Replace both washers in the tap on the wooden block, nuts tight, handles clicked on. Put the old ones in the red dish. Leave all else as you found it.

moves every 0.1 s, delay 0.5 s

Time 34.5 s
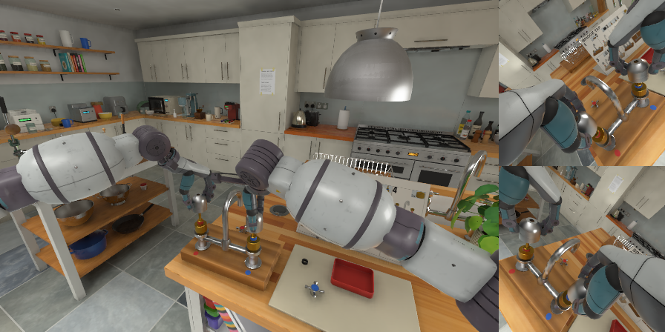C523 R502597390500600500511500599044t521524653i530588655m505587654e594573304 L456594413500600501432500427043t521477653i531412655m505414654e355558319 E523522

R528535483 L520528546501514501500
R520542488 L520531546501513500500
R512548494 L517540538501511500500
R505551498 L512549528501507501500e541515515
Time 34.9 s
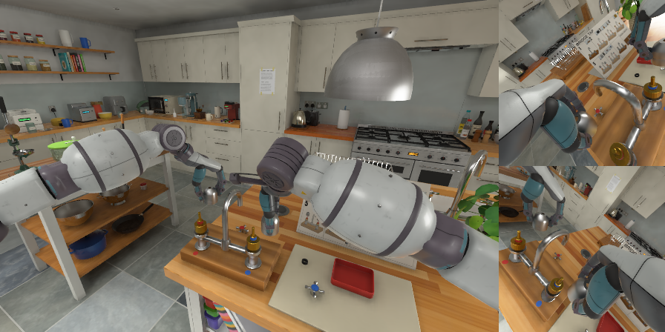C523 R514598382500600500511500599044t521524653i530588655m505587654e606574296 L464599430500600499420500441043t521477653i531412655m505414654e370562331 E523522

R500550500 L505555514501504501500t503480496i499513497e524518506
R499548499 L500555504e511521499
R499542498 L498551499
R500534499 L498542499
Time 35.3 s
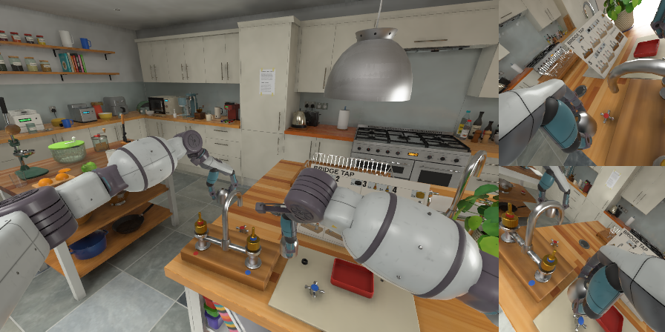C523 R526612376500600500511500599044t521524653i530588655m506588654e617583286 L473611449500600499409500458043t521477653i531412655m505414654e392569346 E523522

R500524500 L500530500
R501517500 L501521500
R500509500 L500510500
hold
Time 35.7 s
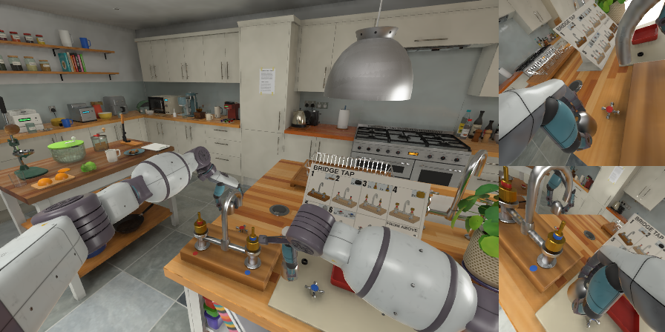C523 R528635375500600500510500599044t521524653i530588655m506588654e618595279 L476635456500600499406500465043t522477653i530412655m505415654e406578349 E523522

hold
hold
R500501500t502515498i499490498m500496499 L500501500t501485498i499510498m501504499
R500499500t501505500i500496500m500499500e499503500 L499499500t500495500i500503500m500501500
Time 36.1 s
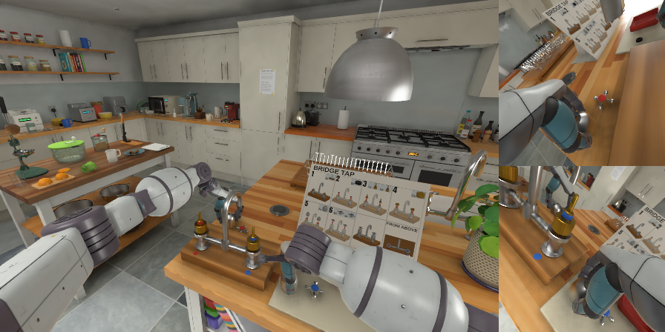C523 R527644375500600500510500599044t521524653i530588655m506588654e617598278 L476646457500600499406500465043t522477653i530412655m505415654e408582349 E523522

Rt500499500i500501500m500501500 Lt500501500i500499500m500499500
hold
Ri500501500m500501500 Lt500501500i500499500m500499500
R500498500t500499500m500501500 L500498500
